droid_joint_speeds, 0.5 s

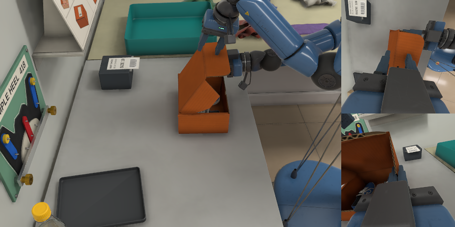R joints -25 -7 88 -106 -19 108, 571 -66 119, 99 12 -6, 12 -99 1, 6. L joints -20 22 108 8 -108 -62, 555 7 234, 30 -25 -92, -96 -9 -28, 44. Torso joints 722. Base. Camera 538 1001 826, 11 -75 -65, -99 -11 -3

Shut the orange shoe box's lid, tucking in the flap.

[0.00, 0.00, 0.00, 0.00, 0.00, 0.00, 0.95, 0.12, 0.22, -0.59, 0.21, -0.02, 0.01, 0.53, 0.000, 0.000, 0.000, 0.000]
